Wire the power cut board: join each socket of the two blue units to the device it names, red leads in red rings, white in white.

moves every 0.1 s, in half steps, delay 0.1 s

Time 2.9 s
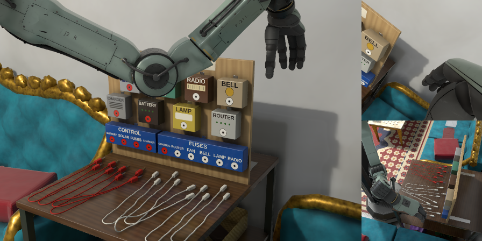C518 R562558533500600500551500586115t519487648i527625649m505626650r484626645e483553496

hold
B500500498
B499500491
B498500481
B497500472
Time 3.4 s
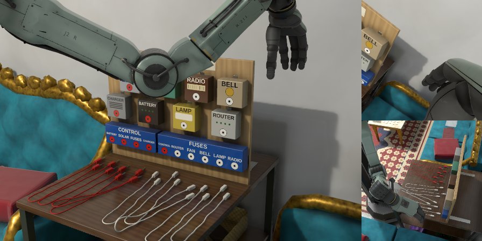C518 R564558528500600500554500584115t519487648i527625649m505626650r484626645e484553493

R500498496 B497500465
R500500496 B496500458
R501500497 B495500451
B494500446
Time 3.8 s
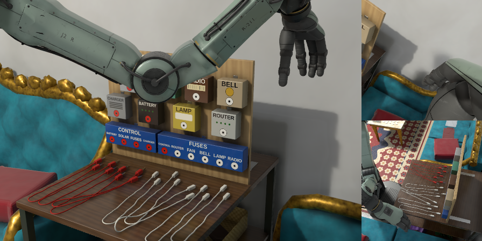C518 R569558503500600500564500577115t519487648i527625649m505626650r484626645e485553479

B494500441
B494500438
R499500498 B494500436
B494500436
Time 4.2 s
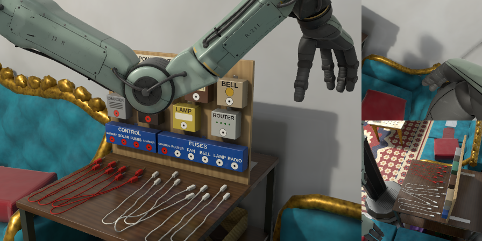C518 R570558465500600500577500563115t519487648i527625649m505626650r484626645e483553457

B494500436
B494500438
B494500441
B494500445
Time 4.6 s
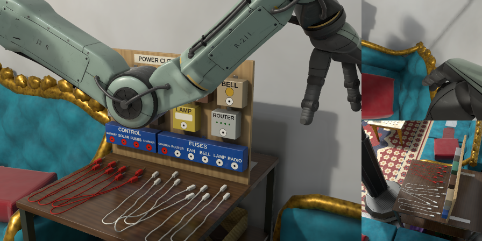C518 R564558427500600500588500547115t519487648i527625649m505626650r484626645e478553437

B495500451
B496500458
B496500465
R503500504 B497500473
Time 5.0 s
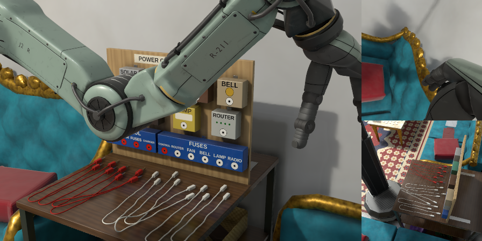C518 R556558402500600500594500535115t519487648i527625649m505626650r484626645e471553423

B498500481
R500498504 B499500490
B497500498
B490500501
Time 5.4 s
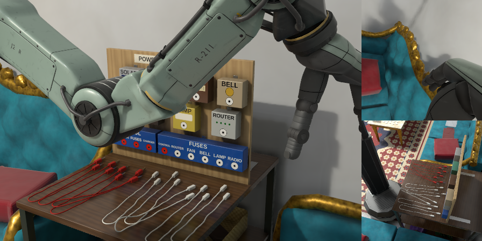C518 R553558395500600500595500532115t519487648i527625649m505626650r484626645e469553419

R499500502 B478500501
B467500500
B458500499
B451500499
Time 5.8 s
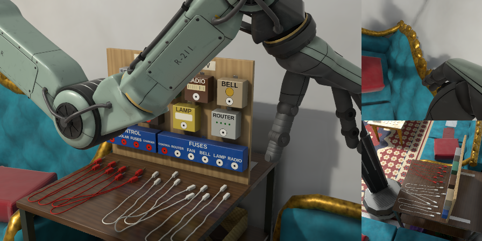C518 R541558392500600500595500532115t519487648i527625649m505626650r484626645e457553415

B447500499
B445500499
B445500499
B447500500
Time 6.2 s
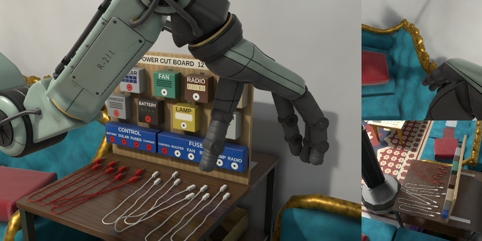C518 R517558384500600500595500532115t519487648i527625649m505626650r484626645e434553407

B452500500
B460500500
B469500500
B480500500
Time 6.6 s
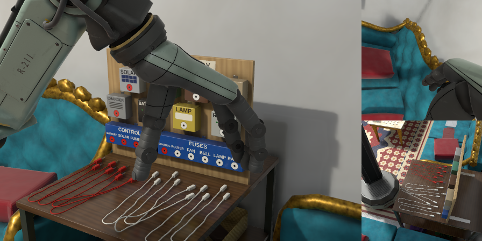C518 R499558378500600500595500532115t519487648i527625649m505626650r484626645e416553402

B491500500
B500500504
B506500512
B510500522
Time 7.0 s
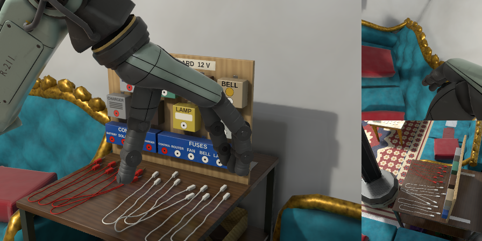C518 R499558379500600500594500533115t519487648i527625649m505626650r484626645e415553402

R503500504 B514501531
R502500505 B517501539
B521501544
B524501550
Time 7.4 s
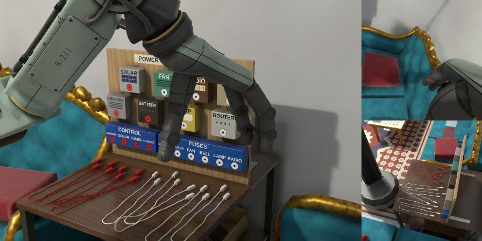C518 R512558403500600500590500543115t519487648i527625649m505626650r484626645e426553416

B527502556
R502500504 B528502560
B529502561
B530502562
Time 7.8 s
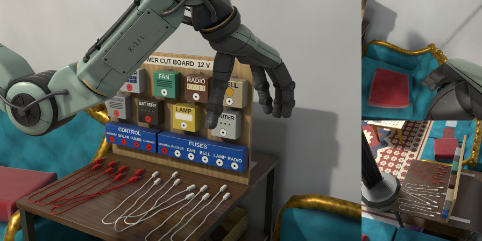C518 R529558444500600500581500559115t519487648i527625649m505626650r484626645e441553441

R497498500 B531502563
B530502563
B529502560
B527502556
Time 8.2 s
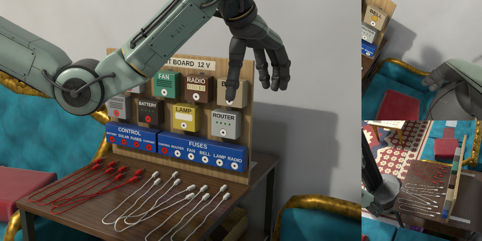C518 R537558490500600500568500574115t519487648i527625649m505626650r484626645e452553470

B525502551
B522501545
R498498497 B518501538
B515501532
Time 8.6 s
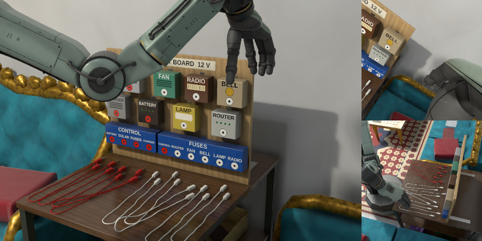C518 R537558524500600499556500583115t519487648i527625649m505626650r484626645e456553492

B511501524
B507501514
R499498494
R501498493
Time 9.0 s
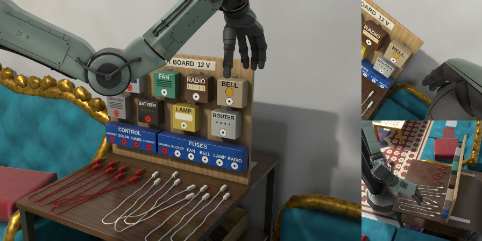C518 R536558535500600499552500585115t519487648i527625649m505626650r484626645e457553500

hold
hold
hold
hold
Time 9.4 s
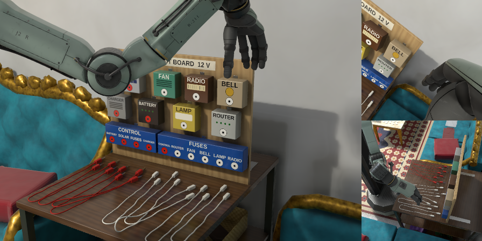C518 R536558535500600500552500585115t519487648i527625649m505626650r484626645e457553499

hold
hold
B500500500
R500508500e500508500
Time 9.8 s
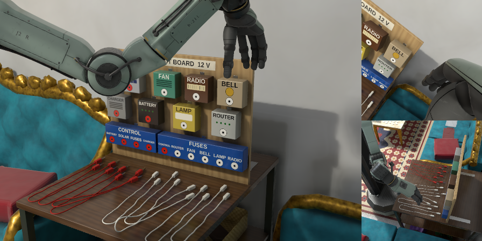C518 R536558535500600500552500585115t519487648i527625649m505626650r484626645e457553499

R499524503e500524500
R500540500e500538500
R500548500e497546499
R500550500e497546499
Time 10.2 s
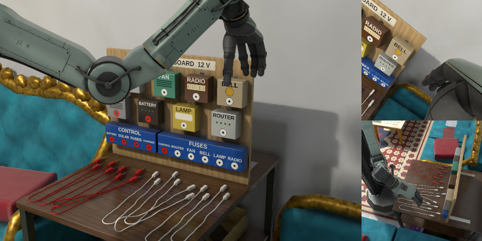C518 R536566535500600500552500585115t519487648i527625649m505626650r484626645e456560499

R500544500e498544501
R500540500e500542500
R500540500e500542500
R500542500e500542500
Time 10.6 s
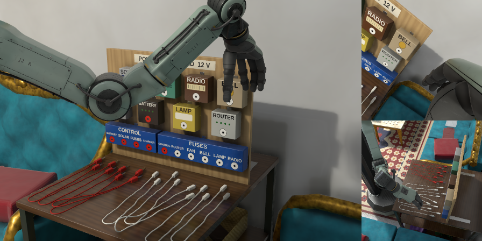C518 R536576535500600500552500585115t519487648i527625649m505626650r484626645e456570499

R500536500e502538499
R498522501e504528500
hold
hold
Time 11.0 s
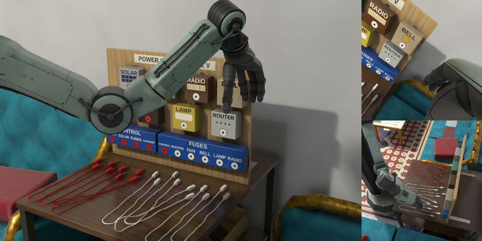C518 R536581535500600500552500585115t519487648i527625649m505626650r484626645e457576499

hold
hold
hold
hold
R500500500i498500500m500485500r500494501
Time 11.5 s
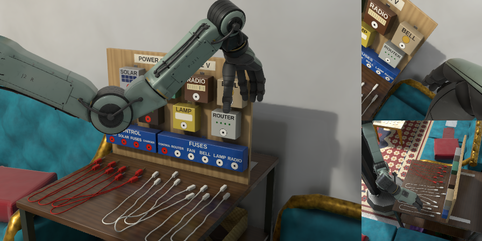C518 R536581535500600500552500585115t519487648i527625649m505626650r484626645e457576499

Ri495500500m500453488r500468498
Ri494500499m502433460r501430472
Ri494500499m503446443r503432442
Rm503475454r506462442
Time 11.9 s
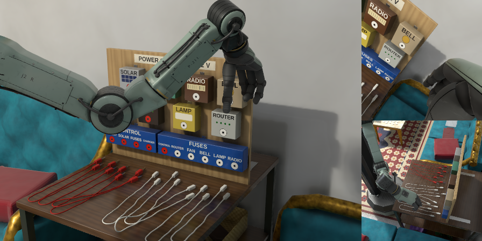C518 R536581535500600500552500585085t519487647i521625648m507558612r484557618e457576499

Rr503490466
hold
Rr500500494
hold
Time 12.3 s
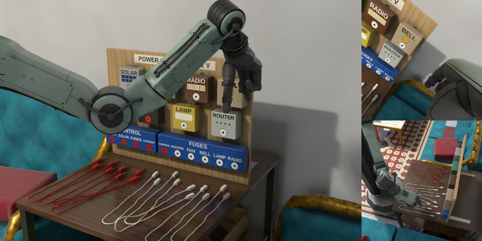C518 R536581535500600500552500585083t520487648i519625648m508553590r487548583e457576499

hold
hold
hold
R498528510504516500500t500503501i500491502
R494556520508532503500t500506501i500487502
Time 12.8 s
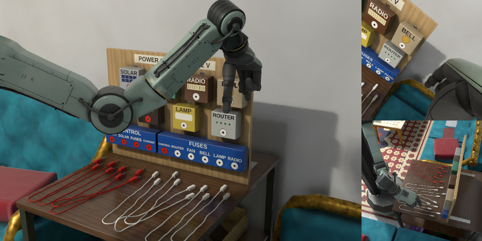C518 R536583536500600501557499582081t520487648i519623649m508553590r487549580e455578500

R492570526509536505500t500509501i500485501
R494568525510536502500t500510500i500488500
R494568525510536502500t500510500i500490500
R494566525510536502500t500511500i500490494
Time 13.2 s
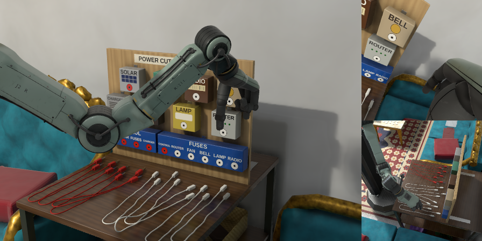C518 R535599542498600509577496563060t520500649i519605650m508553590r487549580e445591502

R493566523508536503500t500511500i501489488
R494566525508536503500t500510497i502490484
R494566525510536502500t500510490i502491487
R492566526510536502500t501511483i502491492
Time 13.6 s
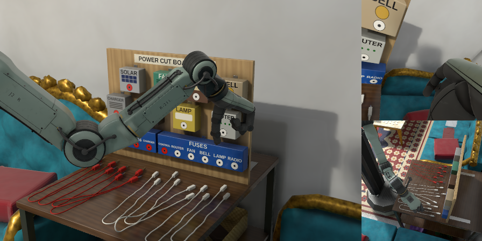C518 R534613547499599517592494539039t520514646i521590634m508553590r487549580e435601505

R493566523510536502500t502509483i502491497
R494566525510536502500t501509489i501491499
R492568526508536503500t501509496i501495500
R492568526508536503500t500510499i500495500
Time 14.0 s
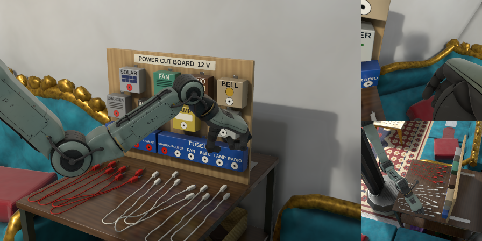C518 R533628553502597523599495512021t522526629i523580630m508553590r487549580e426608508

R492566526510536502500i501495500
R494566525510536502500t500506500
R494566525508536503500t500506500i500498500
R492564526508536503500t501502498i501494498m500500498r500500499
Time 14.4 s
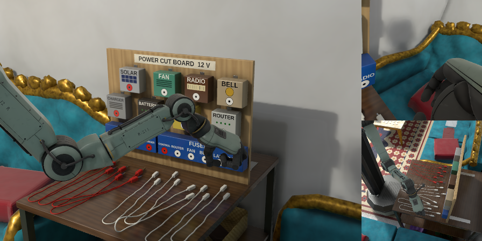C518 R531643559507595529599498484010t522535629i524575630m508553590r487549580e420611511

R492564526510538502500t501497500i499500500m500500499r500499500
R492566526510538502500t500499500i500501500
R492566526510536502500t500501500i500501500
R494562525508534503500t501510496i502492496m500500498r500501497
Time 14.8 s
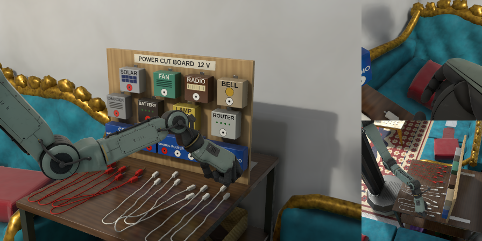C518 R530657565514593533590502456009t522535629i524574630m508553589r487548580e417612516

R496538515505520502500t500501500i500501500m500500501r500501500
Rt500500501i500501501r500500501
R500498500500502500500t499498502i499505502
Ri499502501
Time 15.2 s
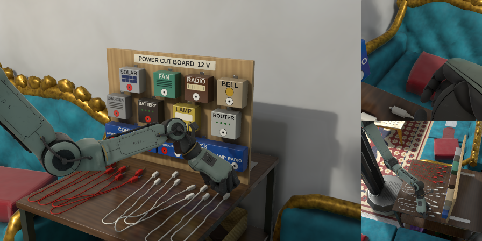C518 R530662567517593534585504448006t523538628i524574630m508552590r487548580e417611518

hold
R501502502
R507512515500498500500
R515522528
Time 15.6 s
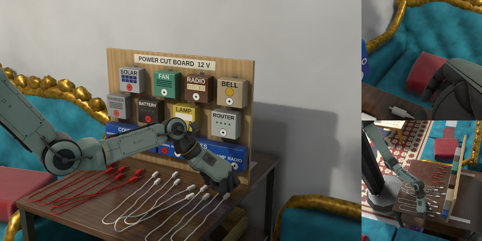C518 R530663568516593534586504449007t522538628i524575630m508553590r487548580e418610518

R517526532500498500500
R515528528
R508530518
R503526507
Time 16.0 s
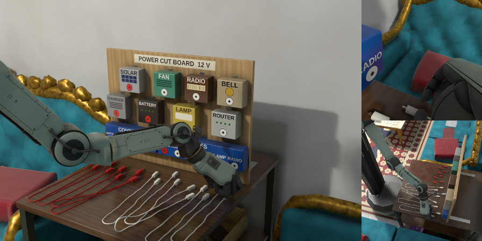C518 R534670574516593534586504449007t522538628i524575630m508553590r487548580e423605523

R501516502
hold
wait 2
R499502498
R499506498
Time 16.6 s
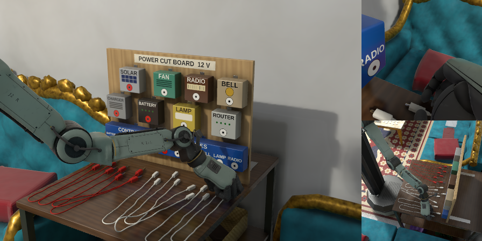C518 R534672574516593534586504449007t522538628i524575630m508553590r487548580e423605523

R500506500
R500504500
R500506500
R500508500
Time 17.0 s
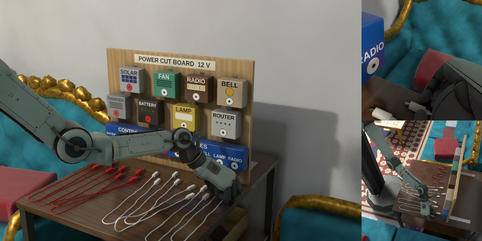C518 R534673574516593534586504449007t522538628i524575630m508553590r487548580e424605523

R500506500
R498506501
R498506501
R500504500
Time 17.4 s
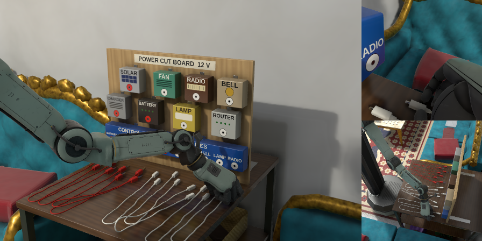C518 R534675574516593534586504449007t522538628i524575630m508553590r487548580e424604524

R500504500
R499506498
R499508498
R500508500
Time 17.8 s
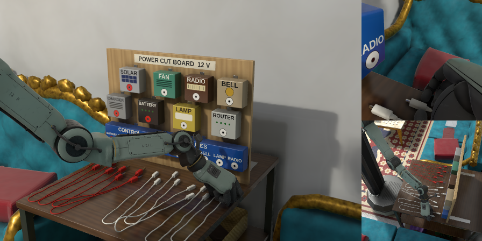C518 R534676574516593534586504449007t522538628i524575630m508553590r487548580e424604524

R500506500
R498508501
R498508501500500500500i500501501
hold
R500502500t500500501
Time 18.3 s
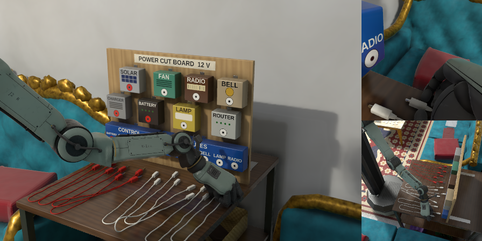C518 R534676574517593534586503449006t522538628i524574630m508552590r487548580e424604524

hold
Ri499501502
R500502500
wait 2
Rt500503500i500496500
Rt500505500i501495500
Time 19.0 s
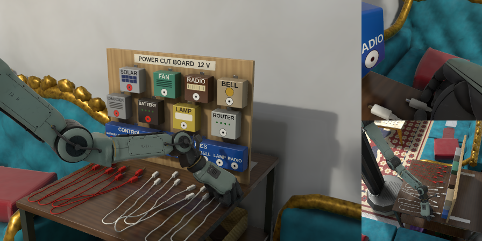C518 R534676574516593534586503449006t522538629i524574631m508552590r487548580e424604524

R498504501i501494500
Rt500504500i501495500
Rt500502498i500497498m500500499r500500499
Rt501510494i502490493m500500497r500500497
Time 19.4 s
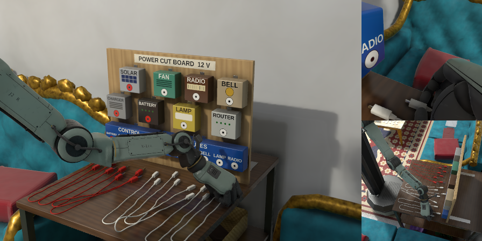C518 R534676574516593534586503449000t522542629i525569631m508552590r487548580e424604524

Rt502517489i503483488m500499496r500500496
Rt502517490m500500496
Rt502513494i502486493m500500496r500500496
Rt501509496i499490495m500500496
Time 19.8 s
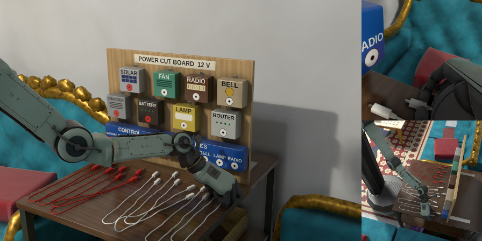C518 R534677574516593534586504449000t523543627i528569630m508552585r487548576e424604524

Rt501507497i498491496m500500496r500500497
R500500500m500500496r500501497
Rm500500496r500501497
Rm500500496r500501497
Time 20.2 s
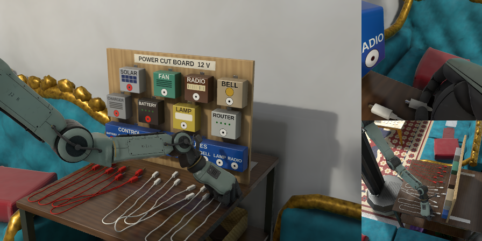C518 R534676574516593534586503449000t522543628i524568630m508552580r487549572e424604524

Rr500501497
Rm500501498
Rt502509496i502490495r499501498
Rt502511495i502488494m500501499r499502499
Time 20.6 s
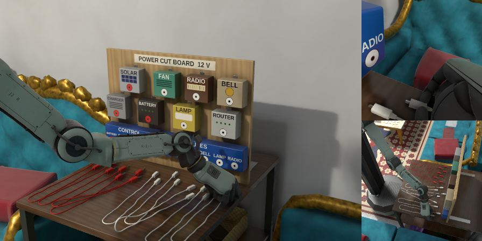C518 R534676574516593534586503449000t522543628i524568630m508553577r487550568e424604524

Rt502513494i503487493
Rt502515492i503485491
Rt503518490i504482489
Rt502516492i501484490r500500499
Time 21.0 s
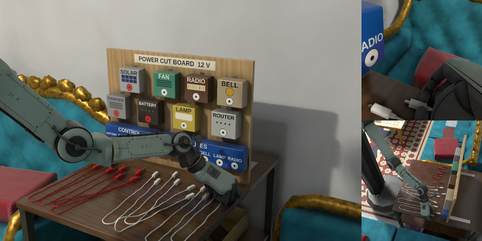C518 R534676574516593534586503449000t523543628i527568630m508554576r486552568e424604524

Rt502512495i501488493m500501498
Rt502509496i502491495
R500492500t502511495i502489494m500500499
R499478498t501508496i500492495
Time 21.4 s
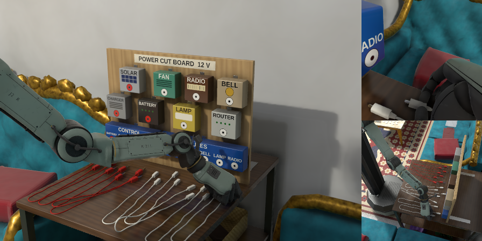C518 R534676574516593534586504449000t523543628i526568630m508555574r486552567e424605523

R495460494m500500501
R493440490
R491426495500506496500t501509496i501490495
R493418510499512487500t502511495i502488494r500500501
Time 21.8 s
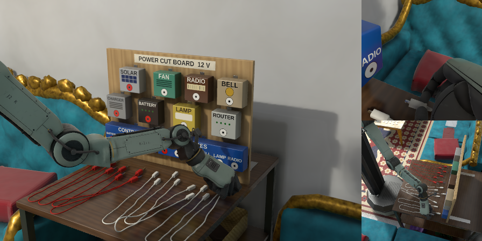C518 R533666572517592534586503449000t523543628i525568630m508554575r486552567e420608521

R502442523499512487500t502513494i503487492
R513486533499508494500t502515493i503485491
R514510529t502514493
R509508514t502510496i500489494m500500499r500500499
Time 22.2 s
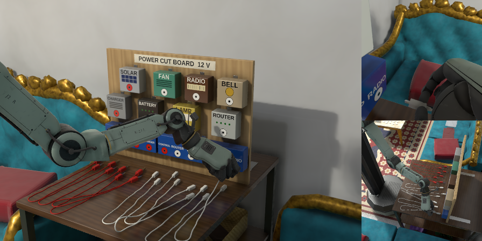C518 R534657578526591532582497443000t523543628i527568630m508554575r486552568e421605526

Rt501508497i499491495
Rm500499500
Rm500500501
hold
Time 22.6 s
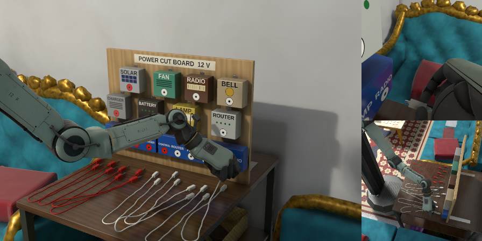C518 R534658578526591532582497443000t523543628i525568630m508554575r486552567e421605526

hold
R506498508
R513498523
R519498531502498499500
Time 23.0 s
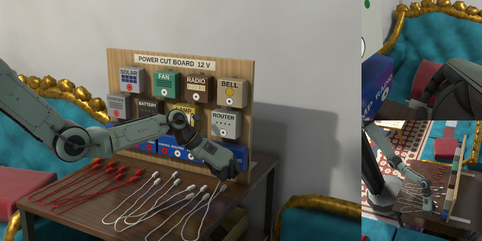C518 R535657580526591532582497442000t523543628i525568630m508554575r486552567e423603528

R519500531
R513498523t502509496i502490494r500500501
R507496515t502511495i502488493
R504498509i502489494
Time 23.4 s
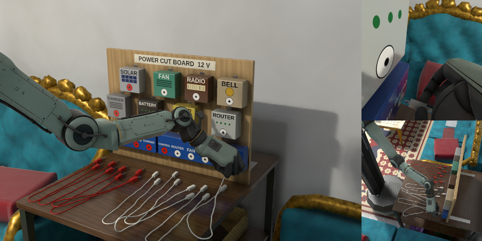C518 R539657586526591533582497443000t523543628i525568630m508554575r486552567e427598532

R506498508t502508497i502492495
R506500508
R507498510i501491495
Rt502510496i501489494
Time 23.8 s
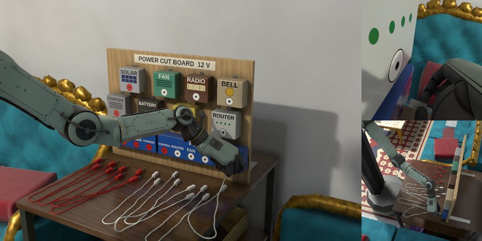C518 R540657587526591533582497443000t523543628i525568630m508554575r486552568e429596533

Rt503512494i502487492
Rt503514493i503486491
R503498505t504516492i504484490
Rt504519490i504481488
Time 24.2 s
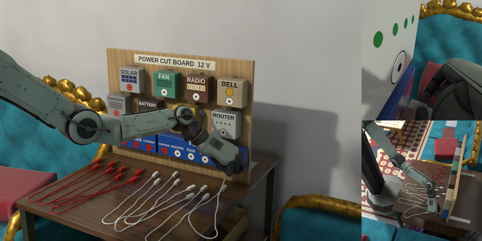C518 R540657587526591533582497443000t522543628i524568630m508554575r486552568e429596533

R502498508508498494500t505521488i505479486
R502498508520496486500t505523488i505478486
R501496506527496483500i505478485
R499492507531496481500
